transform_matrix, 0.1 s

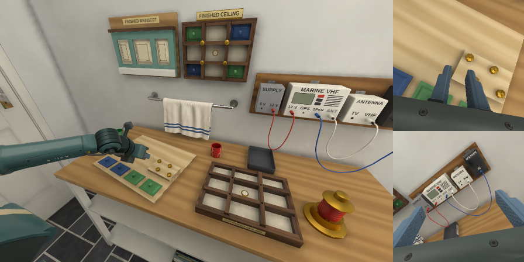R 345 -437 408, 100 4 -7, 1 -92 -40, 110. L 478 409 108, 63 6 -77, 10 -100 0, 23. Base. Head 21 30. Camera 114 32 500, 81 31 -50, 35 -94 0
right matrix: 0.080 0.010 0.997 0.345 -0.401 -0.915 0.042 -0.437 0.913 -0.403 -0.069 0.408; gripper: 0.110
left matrix: 0.769 0.100 0.631 0.478 0.078 -0.995 0.063 0.409 0.635 0.001 -0.773 0.108; gripper: 0.023
base: 0.000 0.000 0.000
head: 0.359 0.520

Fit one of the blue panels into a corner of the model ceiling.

right matrix: 0.080 0.010 0.997 0.345 -0.401 -0.915 0.041 -0.437 0.912 -0.403 -0.070 0.408
left matrix: 0.767 0.117 0.630 0.473 0.091 -0.993 0.074 0.473 0.635 0.001 -0.773 0.106
